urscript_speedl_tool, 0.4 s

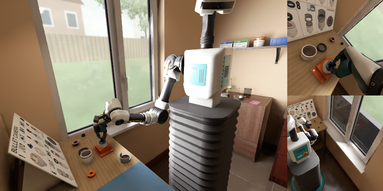R -260 436 681, 0 100 0, -88 0 48, 10, tips 15 29 124, 15 63 125, 7 45 62, -10 43 56, -22 42 51. Base. Camera 520, -1 28 96, 100 5 0

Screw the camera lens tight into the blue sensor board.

speedl(in_tool([0.000, 0.001, -0.002, -0.01, 0.01, -1.95]), a=5)
rq_move(228)
set_thumb([0.000, 0.000, 0.000])
set_index([0.001, 0.003, 0.000])
set_middle([0.000, -0.003, 0.017])
set_ring([0.001, -0.006, 0.020])
set_little([0.000, -0.004, 0.015])
set_base([0.000, 0.000, 0.000])
